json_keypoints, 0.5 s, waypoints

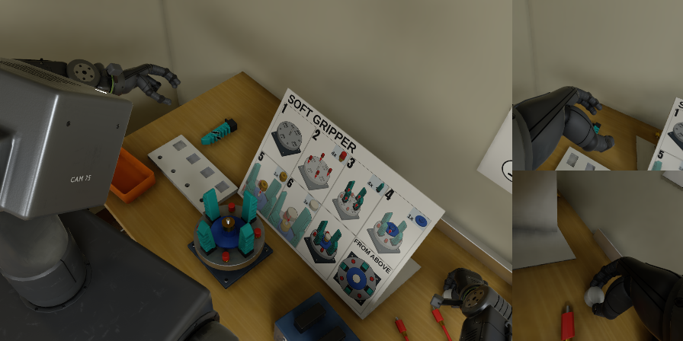R 584 -374 17, 3 11 -99, 97 23 6, 21, tips 0 22 103, 20 53 105, 7 58 105, -9 36 47, -18 35 43. L 565 340 240, 34 -75 -57, -91 -41 0, 47, tips 13 -10 104, 20 -69 106, 5 -69 105, -8 -34 55, -18 -33 50. Base. Camera -18 -283 998, 52 35 -78, 56 -83 0
{"right": {"points": [580.5, -387.6, 136.7, 564.5, -378.6, 16.3, 604.0, -369.4, 18.6], "thumb": [-0.1, 22.0, 102.6], "index": [20.3, 52.7, 104.6], "middle": [6.6, 57.9, 105.5], "ring": [-8.9, 36.5, 46.8], "little": [-18.4, 34.9, 43.0]}, "left": {"points": [524.4, 430.1, 308.5, 534.3, 326.5, 240.1, 595.1, 353.8, 239.9], "thumb": [13.2, -9.6, 104.4], "index": [20.5, -68.9, 105.5], "middle": [5.3, -68.8, 104.9], "ring": [-8.1, -33.6, 55.5], "little": [-18.2, -32.7, 50.4]}, "base": [0.0, 0.0, 0.000]}

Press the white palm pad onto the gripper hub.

{"right": {"points": [580.3, -387.4, 136.7, 572.0, -376.8, 16.8, 596.5, -371.1, 18.2], "thumb": [4.5, 39.4, 98.7], "index": [19.3, 46.7, 102.6], "middle": [5.7, 48.4, 101.9], "ring": [-9.1, 36.7, 46.4], "little": [-17.8, 34.2, 43.7]}, "left": {"points": [524.0, 430.3, 308.7, 534.0, 326.7, 240.3, 594.5, 353.9, 240.1], "thumb": [13.4, -10.1, 104.3], "index": [20.5, -69.0, 105.5], "middle": [4.4, -68.7, 104.9], "ring": [-8.3, -33.8, 54.6], "little": [-18.1, -32.8, 49.5]}, "base": [-0.1, -0.1, 0.000]}
